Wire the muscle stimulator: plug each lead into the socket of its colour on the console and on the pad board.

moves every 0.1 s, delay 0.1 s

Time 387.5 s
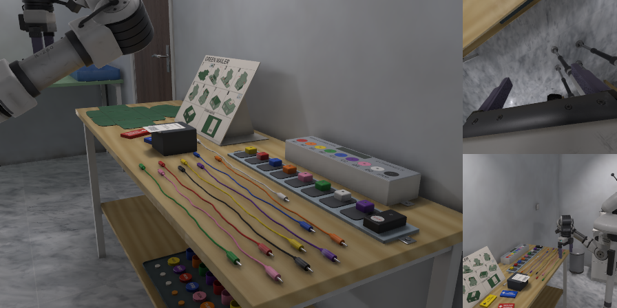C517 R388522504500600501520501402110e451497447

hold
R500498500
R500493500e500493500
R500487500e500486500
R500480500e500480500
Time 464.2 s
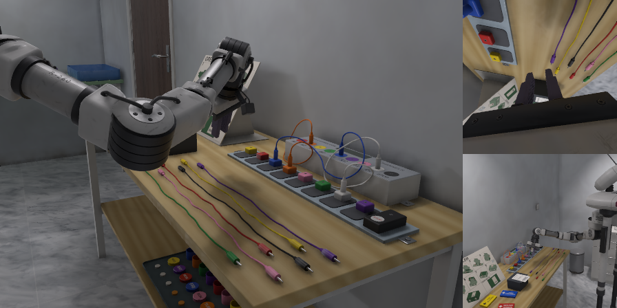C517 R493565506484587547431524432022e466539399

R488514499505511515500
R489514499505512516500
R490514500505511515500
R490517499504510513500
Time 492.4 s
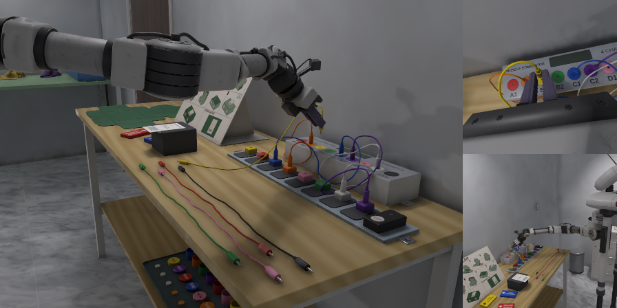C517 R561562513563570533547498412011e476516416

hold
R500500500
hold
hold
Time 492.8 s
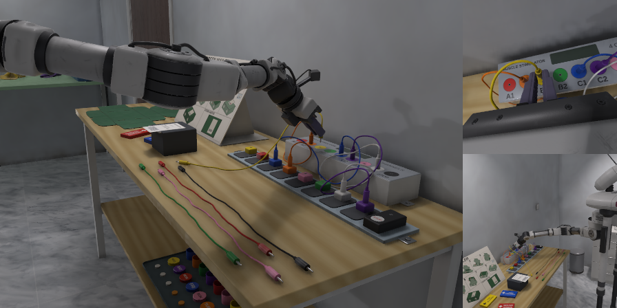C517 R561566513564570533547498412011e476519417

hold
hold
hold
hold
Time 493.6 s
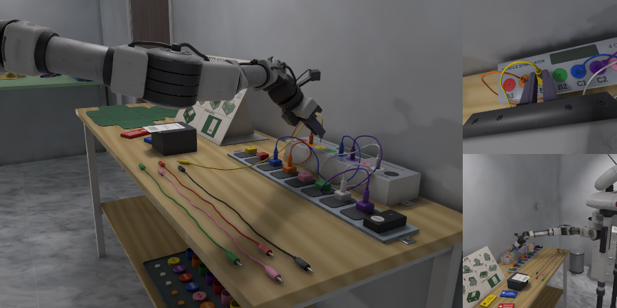C517 R561566513563570533547498412011e476519417

hold
hold
hold
hold
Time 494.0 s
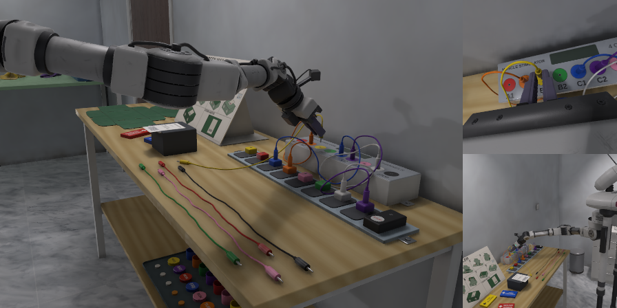C517 R561566513563570533547498412011e476519417

hold
hold
R500505500
R500509500
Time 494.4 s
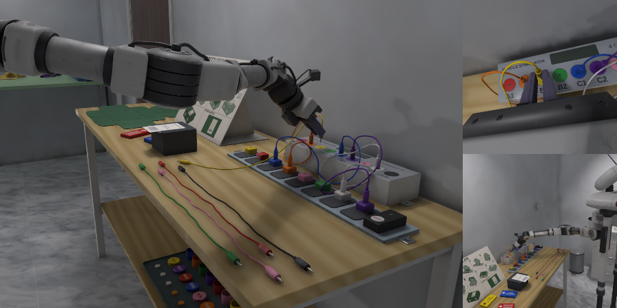C517 R561566513563570533547498412011e476519417

R499511500
R500510500
R500512500
R500514500500500501500
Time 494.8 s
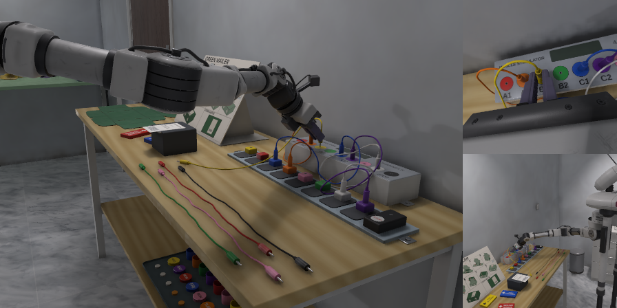C517 R561570513563570533547498412011e475521418

R500516500500500502500
R500517500499500503500
R500516500
R499513500
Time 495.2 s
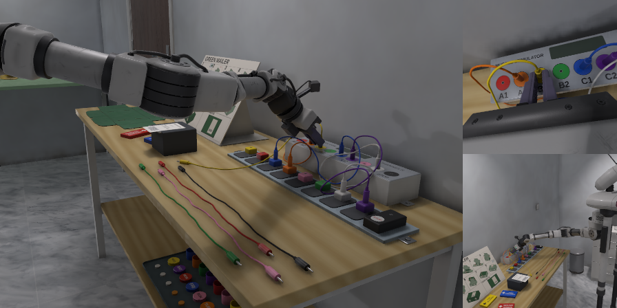C517 R561573513563570533547499412011e475523418

R499506500499500502500e501497501
R500499500499500501500e501494498
R500498500500500500500
R500497500500500500500
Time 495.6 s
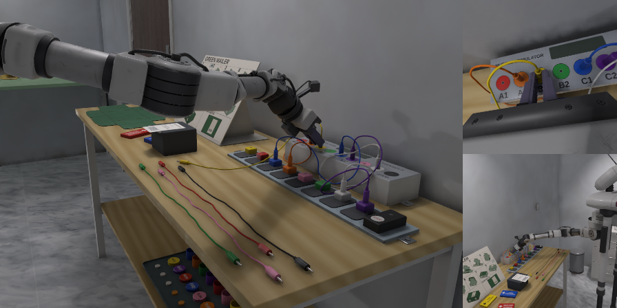C517 R561573513563570533547499412011e475522418

hold
hold
R499497500500500499511
hold
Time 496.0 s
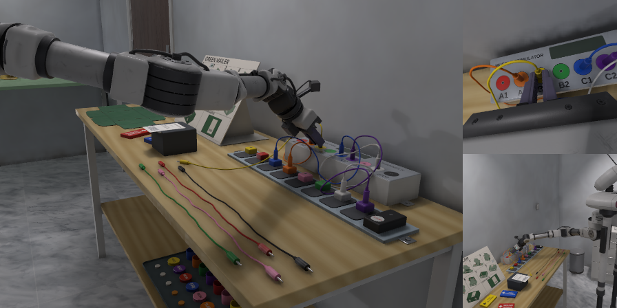C517 R561573513563570533547499412011e475522418

hold
hold
R499499499
R495488498500500501500
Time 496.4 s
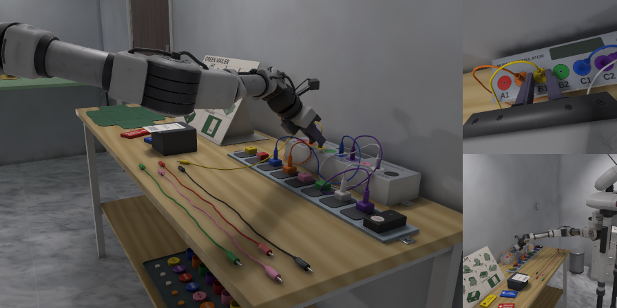C517 R561572513564570533547499412022e475522417

R490473496500501503500
R485467495500504509500e503480494
R480471495500507515500e504478500
R476477498500508518500e503479503
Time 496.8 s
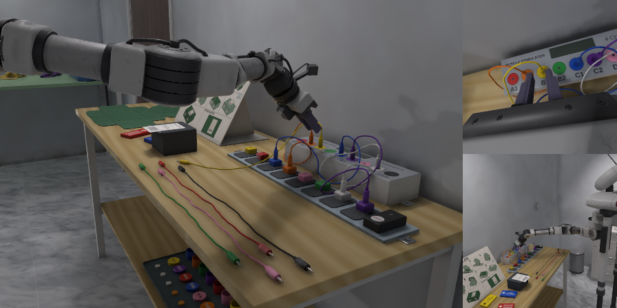C517 R555560511557577530542504409022e476515415

R472482499499508518500e503484507
R469486500499509518500
R467491501500509518500
R467495502500508518500
